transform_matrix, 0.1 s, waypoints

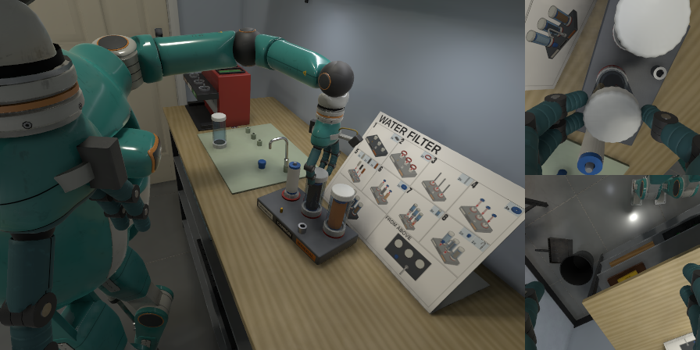R 260 -320 350, 0 0 -100, 0 100 0, 126, tips 0 -75 146, 12 74 147, -12 74 147. L 535 151 162, 0 -1 -100, -60 -80 1, 50, tips 0 35 146, 12 -31 147, -12 -33 147. Base. Camera 398 -478 571, -1 83 -56, 100 4 5
right matrix: -1.000 0.001 0.001 0.260 0.001 1.000 0.001 -0.320 -0.001 0.001 -1.000 0.350; gripper: 0.126; thumb: 0.000 -0.075 0.146; index: 0.012 0.074 0.147; middle: -0.012 0.074 0.147
left matrix: 0.802 -0.598 -0.001 0.535 -0.598 -0.802 -0.007 0.151 0.003 0.006 -1.000 0.162; gripper: 0.050; thumb: 0.000 0.035 0.146; index: 0.012 -0.031 0.147; middle: -0.012 -0.033 0.147
base: 0.000 0.000 0.000

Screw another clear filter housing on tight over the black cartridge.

right matrix: -1.000 0.001 0.003 0.260 0.001 1.000 0.003 -0.319 -0.003 0.003 -1.000 0.350
left matrix: 0.802 -0.598 -0.001 0.535 -0.598 -0.802 -0.007 0.151 0.003 0.007 -1.000 0.162; gripper: 0.060; thumb: 0.000 0.039 0.146; index: 0.012 -0.037 0.147; middle: -0.012 -0.038 0.147
